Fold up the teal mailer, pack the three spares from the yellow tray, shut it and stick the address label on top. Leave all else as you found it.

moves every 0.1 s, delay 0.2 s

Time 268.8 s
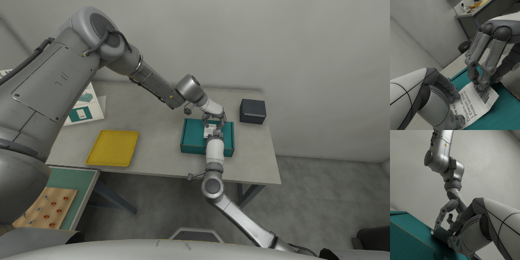C553 R520651352511559580508419558002t517541633i525560637m506559635r488555630e576646236 L522655371500600500401500511032t515474634i525425635m507425635r489457571e446544341 E503553

Rt498490500r500506501 Lt500499500
Rt499493500
Lt500499500
Lm499500501
Rt500499501
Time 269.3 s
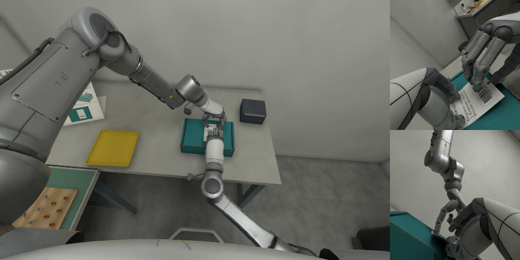C553 R519651352511559580508419558024t515528634i525568636m506567635r488568631e576646236 L522655371500600500401500511032t515473634i525426635m507425635r489457571e446545341 E503553

Rt500500501
Rt500502501
Rt500503500 Lm500499501
Rt501503500
R500499498498500500500t501503500 Lt500498500
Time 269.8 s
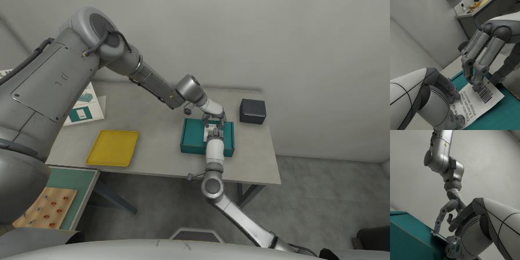C553 R520651352511559580508419558025t515527635i525568636m506567635r488568631e576646236 L522655371500600501401500512032t515474634i525426635m506426635r489457571e445545341 E503553

R500498497497499501500 Lm501499501
R499498497497499501500
R499498496496499500500t500501499
R499497495496499500500
R499497493496500501500e499500498 Lm500499502
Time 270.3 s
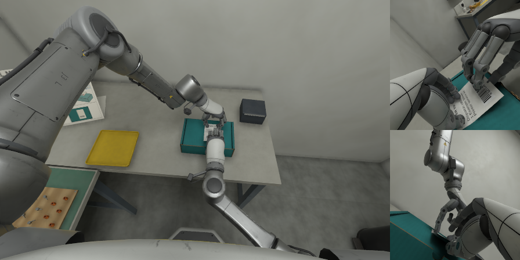C553 R520651351510562578508421561020t515531635i525568636m506567635r488568631e575646235 L522655371500600500401500511031t515473634i525426635m507425635r489457571e445544341 E503553

R498497492495500501500t500498500e501499499
R498496491495500500500e502499500 Lm500498502
R498497488495500500500t500497500e503500498 Lt500501500
R498498485495500501500t500498500e503500495
R498500483496500501500t500501500 Lm499496502
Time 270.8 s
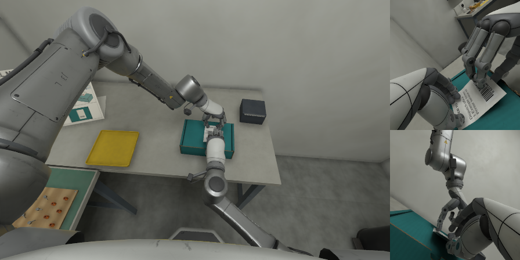C553 R519651348509568573508427567019t516533634i525568636m506567635r488568631e575646234 L522655370500600500401500511028t515471634i525426635m507427635r489457571e445545341 E503553

R498500483t500502500 Lt500502501
R499500490t500503500 Lt500502501m499495502
Lt499503501
hold
Lt499504500m500495501
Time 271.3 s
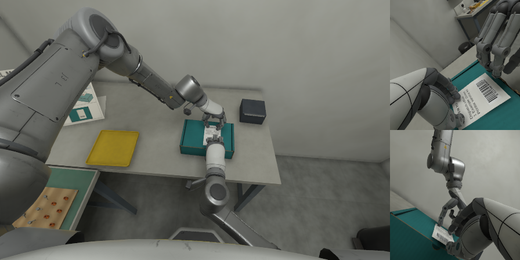C553 R518651341508572569509430571019t516533634i525568636m506567635r488568631e576646230 L522655371500600500401500512028t515471634i525426635m507427635r489457571e445545342 E503553

Lt499505500
hold
R499504492 Li500499500m500495502
R498511484 Lt499505501m501494502
R498518483498500500500 Lt499506501
R498524487494500500500
